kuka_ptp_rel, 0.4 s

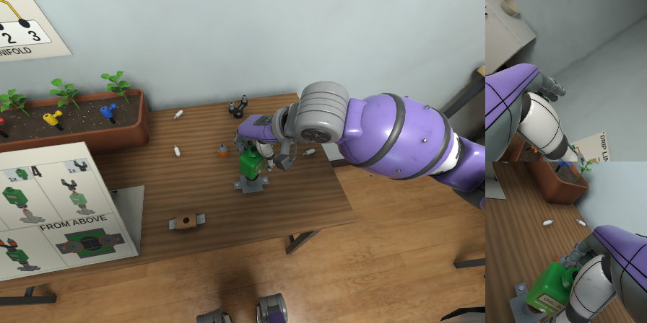R joints 59 51 -51 131 42 -71 29, 417 -101 144, 0 0 -100, 80 60 0, 61, tips 15 -1 124, 21 75 125, 4 75 125, -13 77 122. L joints 56 130 18 136 -107 99 3, 352 397 668, 95 30 -11, 32 -93 20, 96, tips 15 12 123, 21 -106 124, 4 -106 125, -13 -107 122. Torso joints 433. Base. Head -13 58. Camera 153 -15 561, 52 -12 -85, -22 -97 0

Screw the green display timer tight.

R: PTP_REL {A1 -0.95, A2 -1.23, A3 0.27, A4 1.26, A5 -4.09, A6 -3.17, A7 5.40}
R: GRIP(31.6)
R: SET_thumb({thumb_x 1.0, thumb_y 26.9, thumb_z -0.3})
R: SET_index({index_x 0.0, index_y -10.8, index_z -2.8})
R: SET_middle({middle_x 0.0, middle_y -4.9, middle_z -1.6})
R: SET_ring({ring_x 0.0, ring_y -7.0, ring_z -0.9})
L: PTP_REL {A1 0.11, A2 -0.01, A3 0.01, A4 0.04, A5 0.05, A6 0.04, A7 -0.03}
